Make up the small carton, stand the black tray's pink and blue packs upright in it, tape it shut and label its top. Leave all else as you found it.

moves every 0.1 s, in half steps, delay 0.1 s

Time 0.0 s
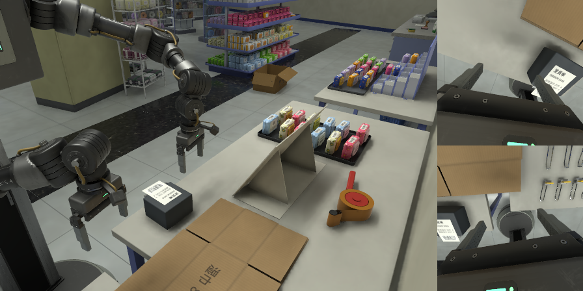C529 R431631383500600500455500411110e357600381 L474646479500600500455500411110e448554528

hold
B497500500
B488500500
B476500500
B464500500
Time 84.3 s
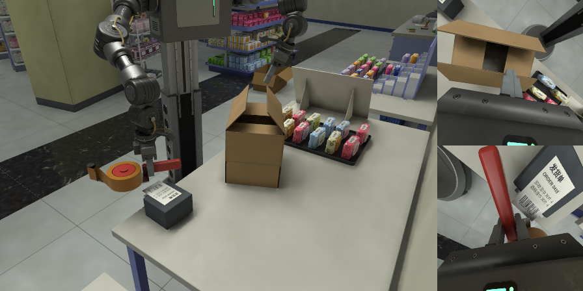C529 R439650469499600500528500404022e409547512 L543589531462592507517500599000e576508589

hold
hold
hold
hold
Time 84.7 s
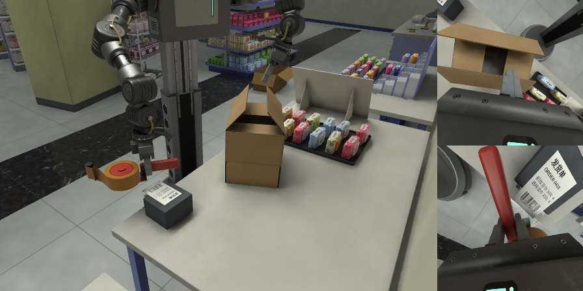C529 R437649469500600500528500404022e408547512 L541588532463593506517500598000e575508588

hold
hold
R528450499503506477500 L495494508503478493540
R563404496504512453500 L493494511507456489540
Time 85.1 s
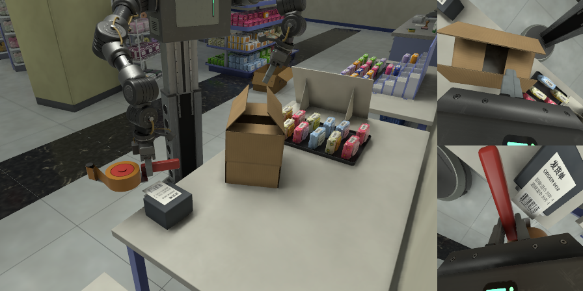C529 R438649469500600500528500404022e408547512 L542588531463593506516500599000e575508588

R593380487505516439500 L494494513508444486540
R609388490505516436500 L495494515508444486540
R618396486507516435500 L496492512508444486540e515490512
R623400483507514435500 L496494512507442489540e512484512
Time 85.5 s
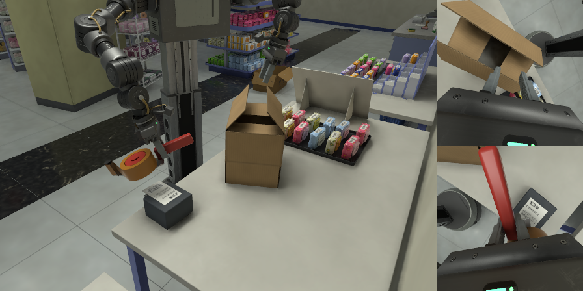C529 R456628467541591502516495401022e395541512 L540587534471596499479495598048e580509592

R627404481505514436500 L493494511507440489540e507486507
R627406481506516438500 L494494513505442490540e507488507
R628406483506516438500 L492494514504442491526e500480504
R625406482507516435500 L495494515504442491500
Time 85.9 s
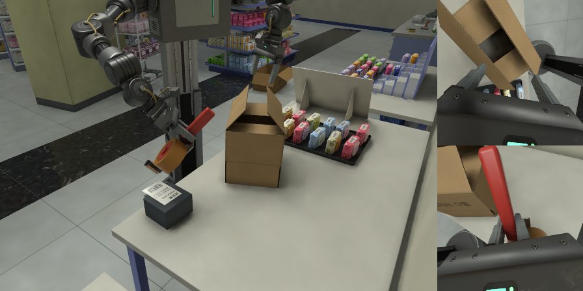C529 R481610464576565501504497400022e392545513 L539586536480598493442494581105e582507593

R625406482507516435500 L495494515505440492500
R625408482507518435500 L495496515503442493500e492482498
R626412484505518436500 L492498514501442494500e492480498
R626418488506516438500 L492500514500442493500e489476497
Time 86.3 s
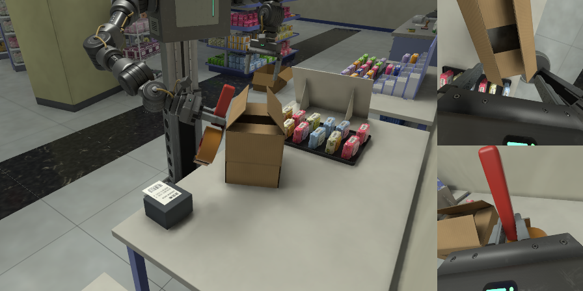C529 R509591460597521492492504400022e404560517 L538585539490599489412497547110e581502594

R624438496503512456500 L494506513500442496500e483484492
R619462507503506475500 L496510512500446496500e486490492
R582484511 L497514511499464498500
R537500510501502497500 L499512506
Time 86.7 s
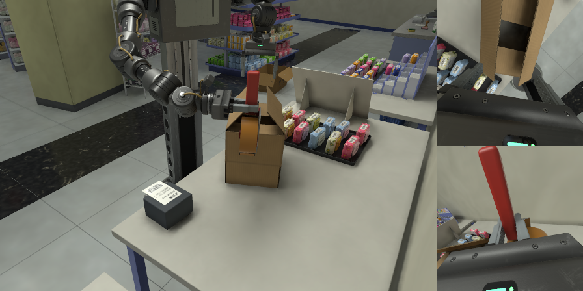C529 R529583460599501488488508401022e419565519 L537587541497599486401500516110e579500592

R506504506 L498508504
hold
hold
hold
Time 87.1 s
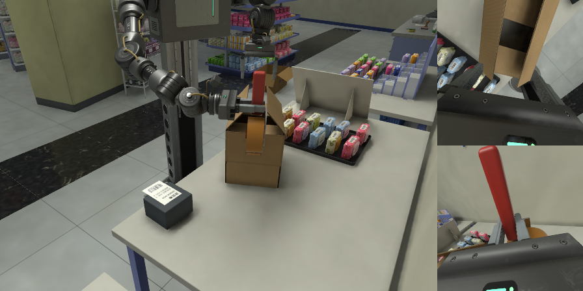C529 R532584460599501487487509401022e423565520 L536588541498599486401500513110e579501592

hold
R501496502499500498500
hold
R498498501
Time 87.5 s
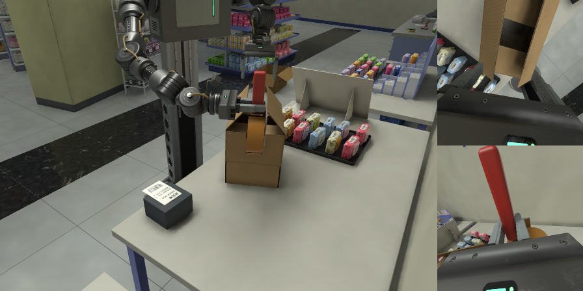C529 R532584461599500487487508401022e423565520 L537588541498599486401500513110e579502592

L501498502
hold
L501500502
hold
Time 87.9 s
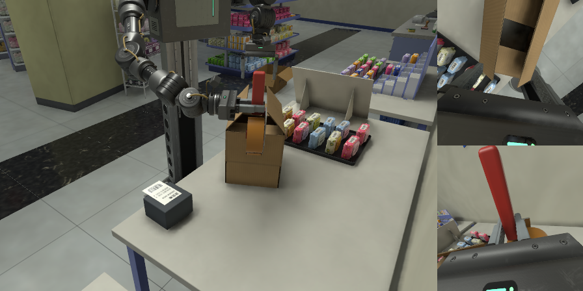C529 R532584460599500487487508401022e424565520 L537588541498599486401500513110e579501592

hold
R498498508 L501536502
R501500516 L502576503500500500487
R501504521 L503596505
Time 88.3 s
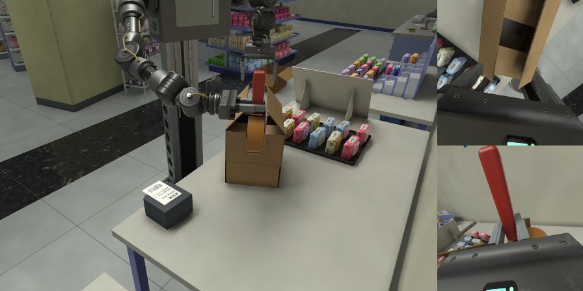C529 R532584461599500487487508401022e423566520 L537593541498599486401500513110e579503592

R503502520 L504588502500500500467
R501504521 L501574502e495548491
R501502521 L499562503499500498490e493538493
R501502521 L499548503499502498482
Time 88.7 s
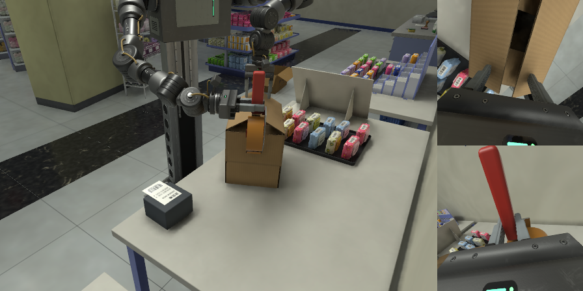C529 R532585465599500487487508401022e420568522 L537609541498599486401499513076e579515590

R501504521 L499542503500500500479
R503502520 L501534502
R503500520 L503530501500500500500
R504498521 L503520501
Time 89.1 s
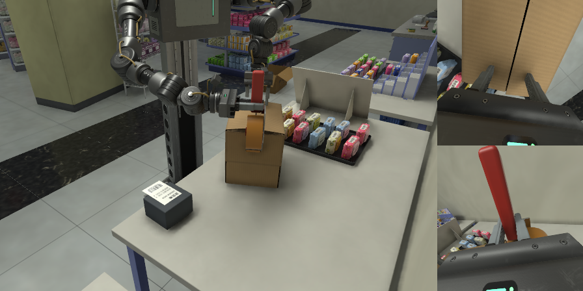C529 R532586469599500487487508401022e418571523 L537616541498599486401500513060e578520589

R504498521503500498500
R503498517
hold
R504500507
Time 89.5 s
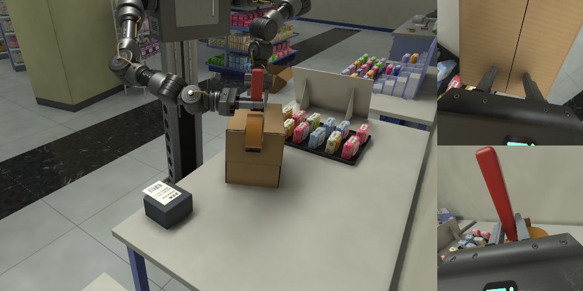C529 R532585471599499486486506401022e416573524 L537617541498599486401500513056e578522589

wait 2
R504476507
R505452509
R504434510504498500500
R503438512502498499500
